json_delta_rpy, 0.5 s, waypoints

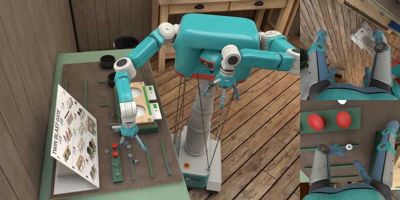R 566 -371 64, -2 0 -100, -86 51 2, 29, tips 0 -21 111, 93 0 111, 0 21 111, -96 0 109. L 419 27 294, 0 0 -100, 0 -100 0, 126, tips 0 73 123, 73 0 123, 0 -73 123, -73 0 123. Base. Camera 1444 -152 1135, -74 -11 -67, -16 99 2

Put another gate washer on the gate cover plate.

{"right": {"position": {"x": 2.8, "y": -2.6, "z": -42.8}, "rotation": {"roll": 0.0, "pitch": -0.6, "yaw": -0.6}, "thumb": {"thumb_x": 0.0, "thumb_y": -0.1, "thumb_z": 0.0}, "index": {"index_x": 3.7, "index_y": 0.0, "index_z": -3.6}, "middle": {"middle_x": 0.0, "middle_y": 0.1, "middle_z": -0.1}, "ring": {"ring_x": -0.7, "ring_y": 0.0, "ring_z": -0.3}}, "left": {"position": {"x": -0.4, "y": -0.2, "z": 0.1}}}
